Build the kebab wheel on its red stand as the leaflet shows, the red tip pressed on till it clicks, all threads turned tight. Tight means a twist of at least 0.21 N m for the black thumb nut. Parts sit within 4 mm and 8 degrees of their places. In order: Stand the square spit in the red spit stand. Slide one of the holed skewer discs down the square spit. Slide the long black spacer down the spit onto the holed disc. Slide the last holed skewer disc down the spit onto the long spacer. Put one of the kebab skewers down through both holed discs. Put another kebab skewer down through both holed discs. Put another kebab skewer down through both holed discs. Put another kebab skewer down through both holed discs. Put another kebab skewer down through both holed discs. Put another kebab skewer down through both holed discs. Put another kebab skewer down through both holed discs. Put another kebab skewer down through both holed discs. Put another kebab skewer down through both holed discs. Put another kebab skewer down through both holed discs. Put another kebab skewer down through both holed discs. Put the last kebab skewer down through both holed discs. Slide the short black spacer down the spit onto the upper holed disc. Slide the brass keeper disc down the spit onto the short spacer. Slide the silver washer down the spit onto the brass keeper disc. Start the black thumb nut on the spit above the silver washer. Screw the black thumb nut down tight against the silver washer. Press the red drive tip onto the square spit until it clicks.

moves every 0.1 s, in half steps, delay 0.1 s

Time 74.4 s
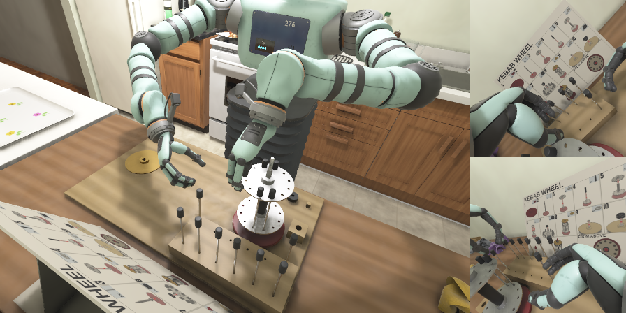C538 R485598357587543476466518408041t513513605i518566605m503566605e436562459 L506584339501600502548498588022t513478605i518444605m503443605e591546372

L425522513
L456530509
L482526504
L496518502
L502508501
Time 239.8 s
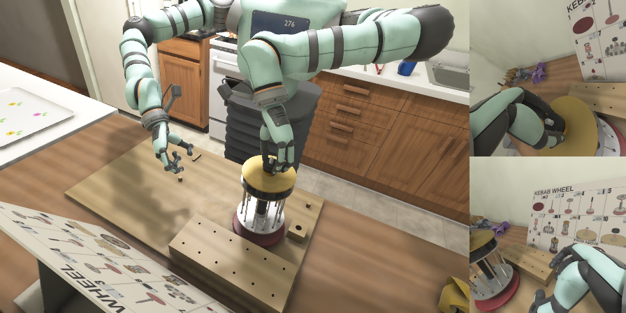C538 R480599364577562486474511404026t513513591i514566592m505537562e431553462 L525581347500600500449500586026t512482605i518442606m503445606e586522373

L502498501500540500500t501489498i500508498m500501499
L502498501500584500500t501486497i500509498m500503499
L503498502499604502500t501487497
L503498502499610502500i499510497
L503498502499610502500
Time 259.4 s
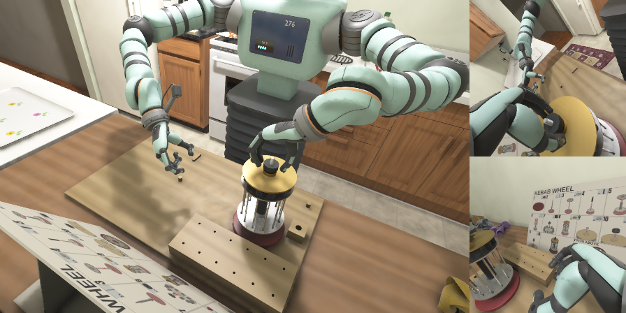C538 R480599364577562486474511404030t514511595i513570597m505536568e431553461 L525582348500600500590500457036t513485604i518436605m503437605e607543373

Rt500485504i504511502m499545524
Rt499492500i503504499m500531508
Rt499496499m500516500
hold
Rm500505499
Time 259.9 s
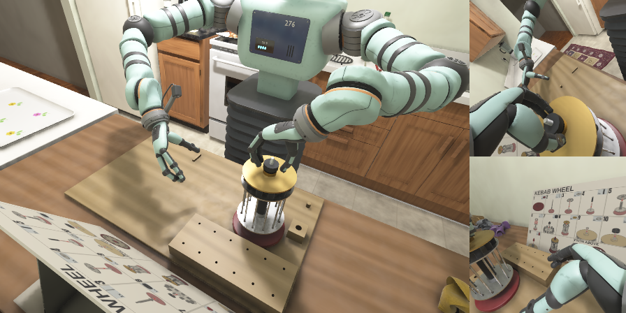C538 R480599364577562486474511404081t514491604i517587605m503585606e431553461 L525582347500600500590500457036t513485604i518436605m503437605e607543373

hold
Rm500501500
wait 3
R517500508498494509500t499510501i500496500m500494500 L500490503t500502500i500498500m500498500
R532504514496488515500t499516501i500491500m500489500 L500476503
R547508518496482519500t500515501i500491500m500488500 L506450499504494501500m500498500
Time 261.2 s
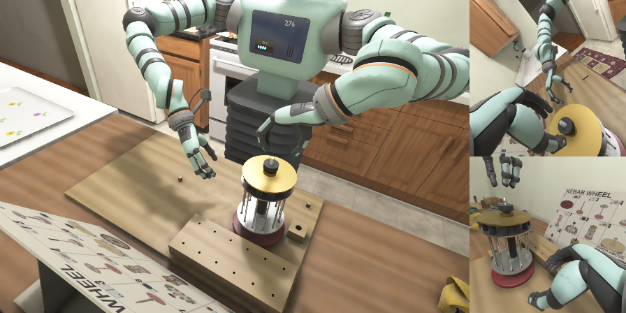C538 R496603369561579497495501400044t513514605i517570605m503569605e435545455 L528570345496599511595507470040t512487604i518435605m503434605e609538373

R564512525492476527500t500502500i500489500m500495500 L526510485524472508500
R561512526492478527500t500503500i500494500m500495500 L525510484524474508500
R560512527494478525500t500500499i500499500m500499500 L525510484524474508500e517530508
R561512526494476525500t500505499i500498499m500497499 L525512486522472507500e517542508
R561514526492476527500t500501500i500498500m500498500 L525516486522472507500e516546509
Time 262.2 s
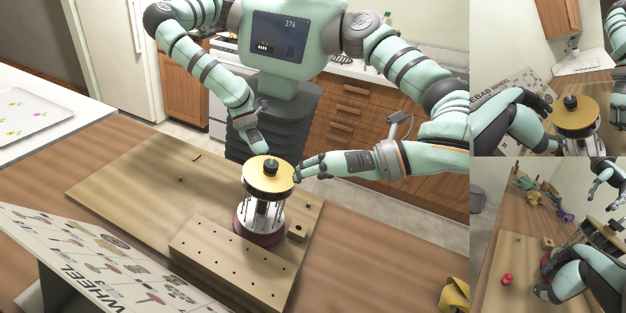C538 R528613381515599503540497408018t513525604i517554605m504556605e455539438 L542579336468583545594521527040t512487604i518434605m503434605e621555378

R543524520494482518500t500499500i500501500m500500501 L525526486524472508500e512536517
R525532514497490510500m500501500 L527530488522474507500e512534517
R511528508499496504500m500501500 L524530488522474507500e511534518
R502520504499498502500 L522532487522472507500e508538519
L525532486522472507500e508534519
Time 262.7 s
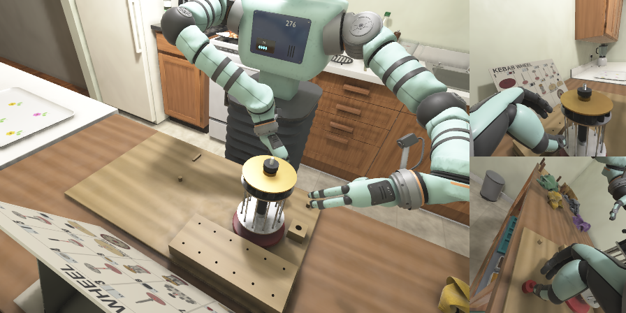C538 R538620384500600500552500414019t513524604i517555605m504556605e466540433 L549587331450569552582518555040t512487604i518434605m503434605e626564383

R499500504 L527534488523474510500
L526536489523474510500e506534519
L526536489522472507500e504534521
L526534489522472507500
L523532490522474507500
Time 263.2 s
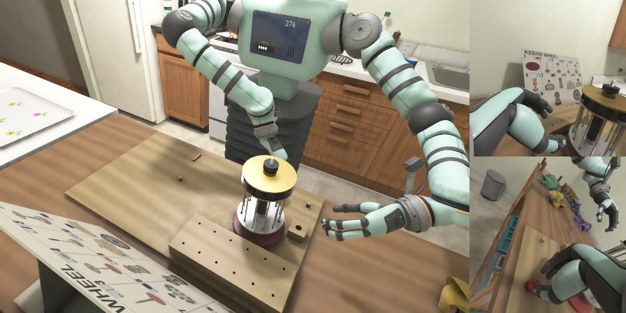C538 R538622384500600500552500415019t513524604i517555605m504556605e467542433 L556597326432553550563508577040t512487604i518434605m503434605e629573389

L519528492518480506500
L514518495512486504500
L506506499506492502500
hold
hold
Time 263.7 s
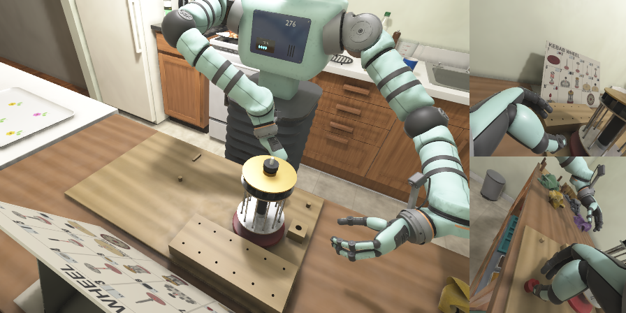C538 R538622384500600500552500415019t513524604i517555605m504556605e467541433 L560603324422543545550499587040t512487604i518434605m503434605e630577392

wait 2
R498496503
L498494503
R498498503
hold
L499496504
hold
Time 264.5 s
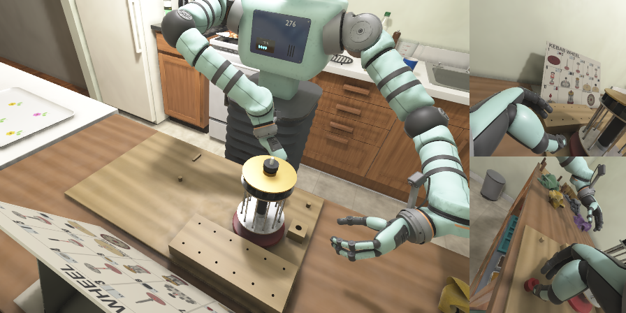C538 R537622384500600500552500415019t513524604i517555605m504556605e467541433 L560603324422543545549499587040t512487604i518434605m503434605e630577392

R500502503t500505500i500496500m500495500
R500514503
R500520503t500505500i500496500m500495500
R499516504t500504500i500495500m500495500
R499510504t500504500m500495500
Rt500504500i500495500m500495500
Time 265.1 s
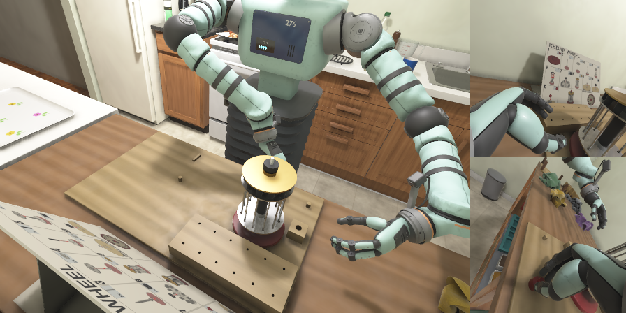C538 R538625385500600500552500415009t513529604i517550605m504550605e467545433 L560603324422543545549499587040t512487604i518434605m503434605e631577392

Rt500501500i500495500m500495500
Rt500499500i500497500m500495500
Rt500504499i500498499m500499499
Rt500509498i500498499m500500499
Ri500498499m500500499
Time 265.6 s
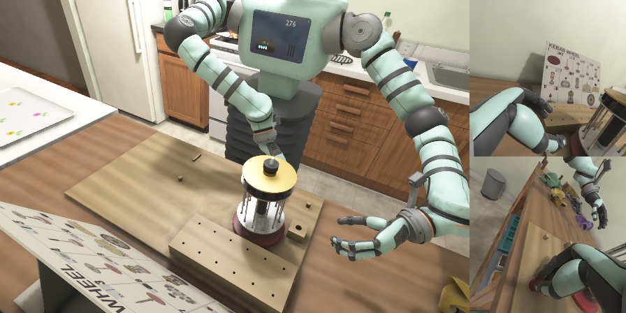C538 R538626384500600500552500415005t513529605i517546606m503545606e467545433 L560603324422543545549499587040t512487604i518434605m503434605e631577392

Ri500497499m500498499
R499484502m500497499
R499458502
R499430502t500504499
R500406503
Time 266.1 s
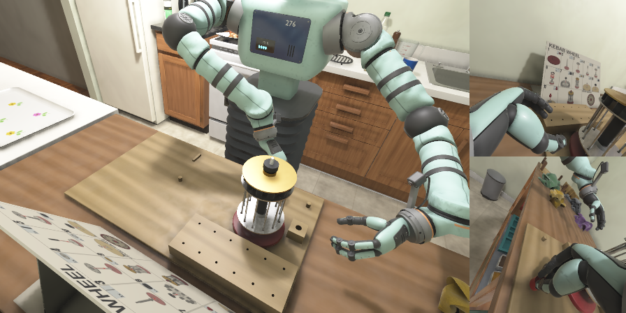C538 R537622384500600500552500415002t513532605i518546605m503547606e467542433 L560603324422543545549499587040t512487604i518434605m503434605e630577392

R499394502500502500500
R498392496500504500500t500505498
R495396484500508500500t501506498e498434509
R488400469502512501500
R482408454503518500500t500504499
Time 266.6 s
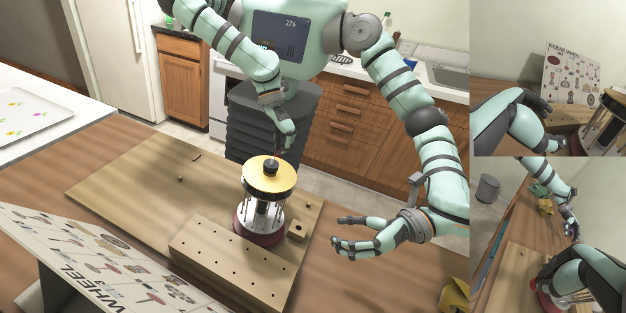C538 R537595382500600500549500413002t513532605i518546605m503547606e465521435 L560603324422543545549499587040t512487604i518434605m503434605e631577392

R479418442501526498500
R475430431498530499500
R473440422499532502500
R471446418499534502500t500506498
R471450416497536500500
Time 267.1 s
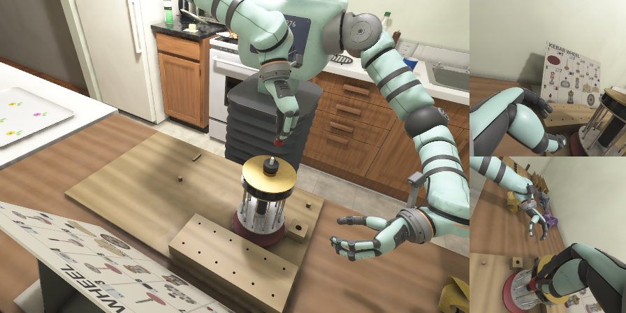C538 R531575365500600501527501404003t513531605i518546605m503546606e470512435 L559603324422543545549499587040t512487604i518434605m503434605e631577392

R474466428497532500500
R480492450499522502500
R488508473499514502500
R494510491497506500500
R497506500
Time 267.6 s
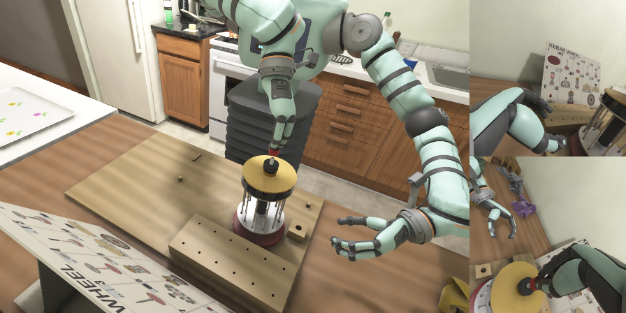C538 R525569348500600501503501400002t513532605i518546605m503546606e482514432 L560603324422543545549499587040t512487604i518434605m503434605e631577392

Rt500504499
hold
hold
R502500507491500506500
R503504510486500509500
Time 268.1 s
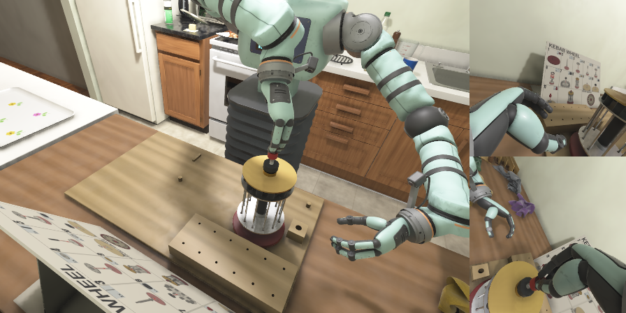C538 R525570347500600500502500400003t513531605i518546605m503546606e482515432 L560603324422543545549499587040t512487604i518434605m503434605e631577392

R503508510490500507500
R501510506
R499508504
hold
hold
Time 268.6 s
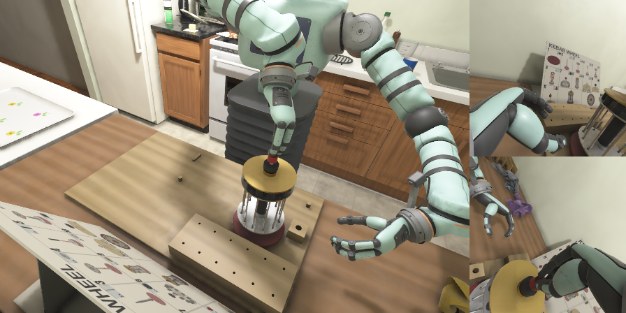C538 R525573348495600493502494400003t513531605i518546605m503546606e482514432 L560603324422543545549499587040t512487604i518434605m503434605e631577392

hold
R498500503t500506498
R498506503t500511496i499494497m501496498
R499508502t501515494i499491496m501494497
R499512502t501517493i499490496
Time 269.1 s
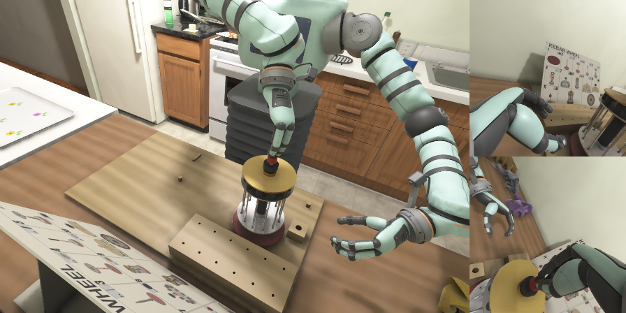C538 R525573348495600493502493400002t513532605i518546605m503546605e482514432 L560603324422543545549499587040t512487604i518434605m503434605e631577392

R499514502t501518493i499490496m501493497
R498516503t501520492i499488495m501492497
Rt501519492
R499516502t502520492
hold
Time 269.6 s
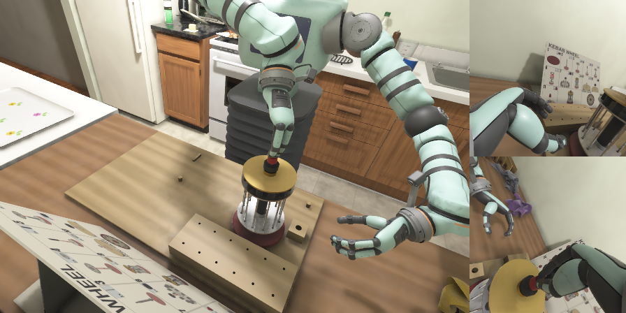C538 R525574348495600493502493400001t513533604i517545605m504547605e482514432 L560603324422543545549499587040t512487604i518434605m503434605e630577392

R500516503
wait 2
R498520503
R499522502
R499524502
R500526503
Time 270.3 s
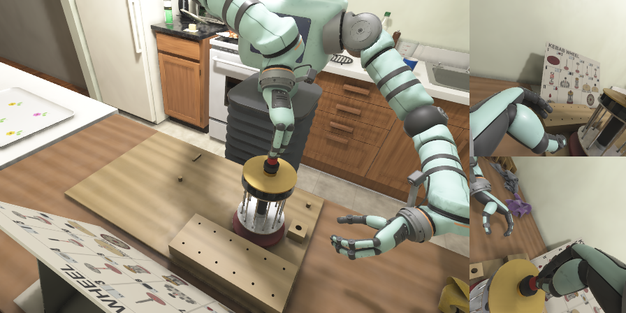C538 R525574348495600492502492400000t513533604i517545605m504547605e482515432 L560603324422543545549499587040t512487604i518434605m503434605e630577392

R499528502
hold
R499530502
hold
hold
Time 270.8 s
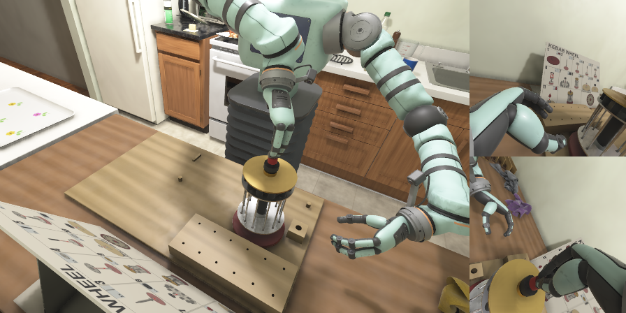C538 R525574348495600492502492400000t513533604i517545605m504547605e482515432 L560603324422543545549499587040t512487604i518434605m503434605e630577392

R499520502503494500500t501518492m500493497
R497510500503486500500
R497504500502478497500t501517492i500489495
R498498503502468497500t501516493
R496496505501464498500
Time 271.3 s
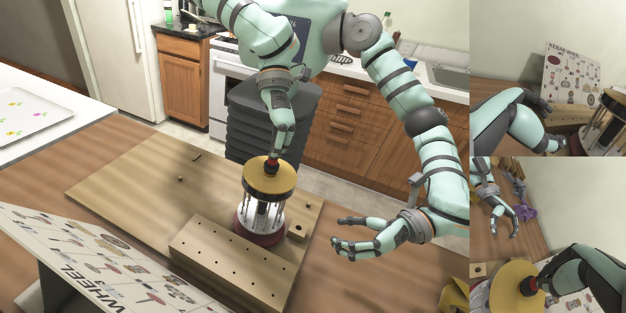C538 R525574347496600492515493401000t514534604i517545605m503546605e480516432 L560603323422543545549499587040t512487604i518434605m503434605e630577392

R498496506500464500500t500515494i499490496
R498496506500468500500
R499496504500476497500t498510497i499494498m501496499
R499496504500486497500t498510496i500492497m501496498
Rt498510496i500492497
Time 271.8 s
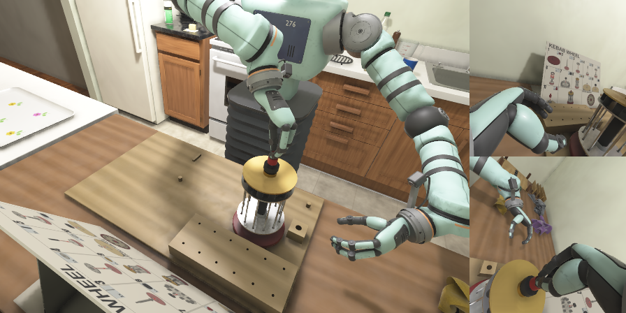C538 R525573347499600492542493409000t515534604i517546605m503546605e474520432 L560603324422543545549499587040t512487604i518434605m503434605e631577392

Rt497510496
hold
Rt498508497i499494498m500497499
R499498504t499503499i500498499m500499499
Rt500499500i500501500m500501500
R499500504t500499500i500501500m500502500
Rt500498500i500502500m500502500
Rt500498500i500502500m500503500
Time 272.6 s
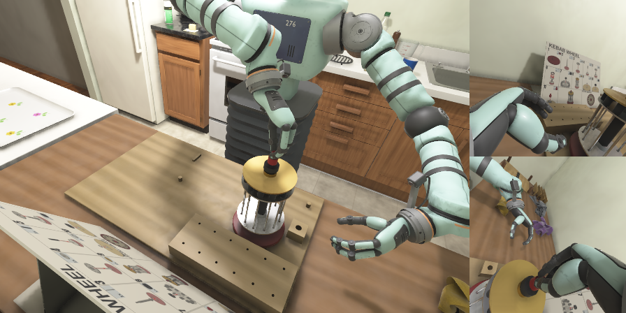C538 R525573347499600492542493410003t516532604i518547606m503547605e473521432 L560603324422543545549499587040t512487604i518434605m503434605e631577392

R499496504t499494500i500506500m500506500
R499484504t498488500i500511500m500511500
R497472508t498484500i500515500m500515500e508468506
R481460526t498482500i499517500m500517500e487446518
R463454545i499513500e457448527
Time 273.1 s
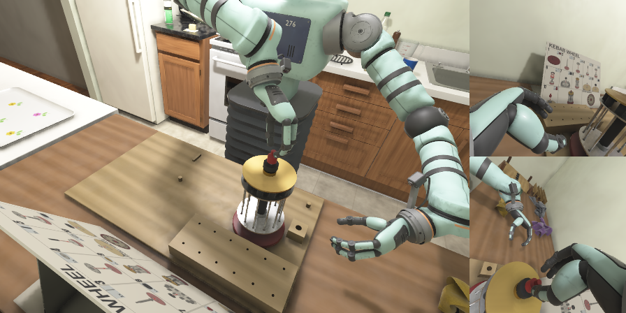C538 R524570348499600492543493410030t514518605i518561606m503561605e473517433 L560603323422543545549499587040t512487604i518434605m503434605e631577392

R449462564
R439472574
R437480577502500501500
R442484574
R455486559
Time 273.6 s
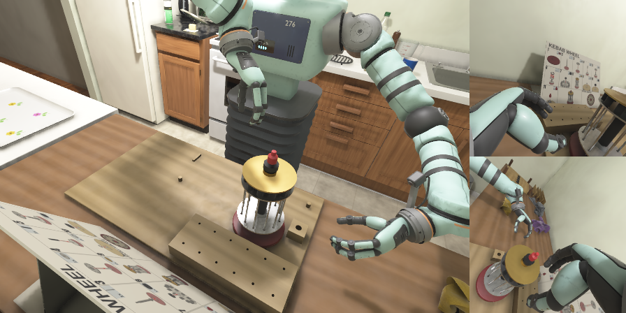C538 R510562366499600491542492410050t513508604i518571605m503570605e456504445 L559603324422543545549499587040t512487604i518434605m503434605e631577392

R469488542
R483494522
hold
R499498504
hold
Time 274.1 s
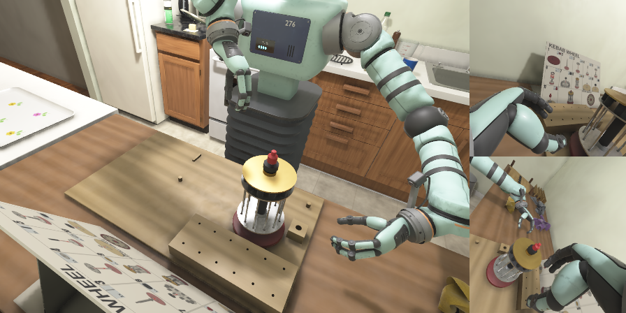C538 R505561373499600492542493410050t513508604i518571605m503570605e449501452 L560603324422543545549499587040t512487604i518434605m503434605e631577392

hold
hold
hold
hold
hold
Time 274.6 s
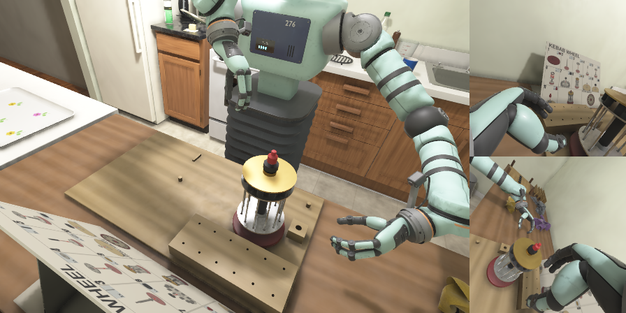C538 R505561373499600492542493410050t513508604i518571605m503570605e449500452 L560603324422543545549499587040t512487604i518434605m503434605e631577392

hold
hold
hold
hold
hold
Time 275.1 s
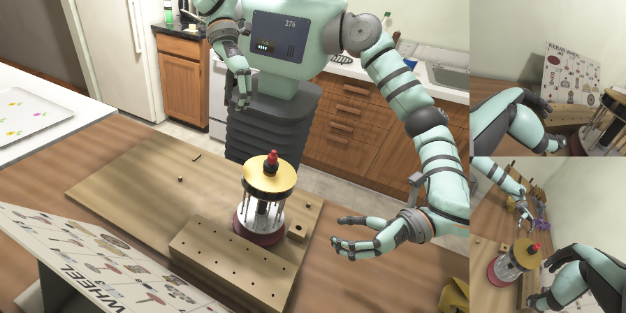C538 R505561373499600492542493410050t513508604i518571605m503570605e449500452 L560603324422543545549499587040t512487604i518434605m503434605e631577392

done
